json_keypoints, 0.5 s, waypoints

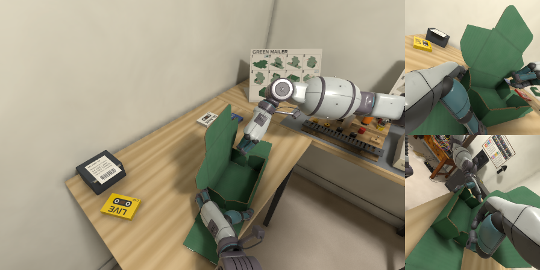R 643 -210 87, 27 19 -94, -17 97 15, 0, tips 26 41 133, 28 66 135, 9 56 78. L 580 -36 30, 19 -86 -47, -98 -19 -4, 119, tips 22 20 147, 30 -140 146, 6 -135 151. Base. Camera 397 292 615, 51 -57 -64, -74 -67 0
{"right": {"points": [611.4, -233.0, 200.1, 645.1, -219.7, 85.3, 641.7, -200.3, 88.2], "thumb": [25.6, 40.8, 133.3], "index": [27.7, 66.3, 135.2], "middle": [8.8, 55.6, 78.2]}, "left": {"points": [557.9, 67.5, 85.8, 512.3, -49.7, 27.2, 648.6, -22.9, 32.5], "thumb": [22.0, 20.5, 147.3], "index": [29.8, -140.1, 146.3], "middle": [5.9, -134.6, 150.6]}, "base": [0.0, 0.0, 0.000]}

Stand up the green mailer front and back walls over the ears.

{"right": {"points": [610.0, -249.4, 239.8, 630.1, -239.1, 120.2, 625.5, -200.0, 129.7], "thumb": [24.5, 28.8, 134.3], "index": [25.0, 84.0, 135.2], "middle": [8.8, 54.6, 92.1]}, "left": {"points": [590.4, 78.0, 84.5, 531.0, -32.8, 26.0, 669.6, -22.8, 31.5], "thumb": [18.8, 8.4, 150.3], "index": [29.9, -126.2, 151.3], "middle": [5.9, -128.9, 151.6]}, "base": [0.0, -0.1, 0.000]}
